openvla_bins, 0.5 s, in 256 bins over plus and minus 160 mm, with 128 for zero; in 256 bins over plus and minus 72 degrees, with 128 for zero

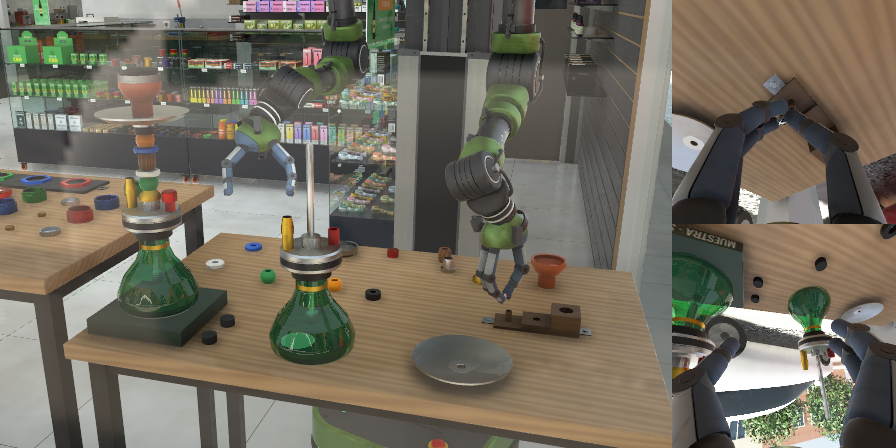R -148 -70 1334, 7 93 -37, 100 -4 9, 101, tips 0 -60 145, 12 58 146, -12 58 147. L 307 125 1271, 3 97 25, 91 -13 40, 1, tips 0 10 145, 12 -5 145, -12 -12 147. Base. Camera 1277, 0 -95 -31

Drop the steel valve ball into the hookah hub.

128 128 128 128 128 128 204 128 128 128 128 128 128 128 128 128 57 78 93 128 168 140 0 128 128 128 128 128 128 128 128 128 128 128 128
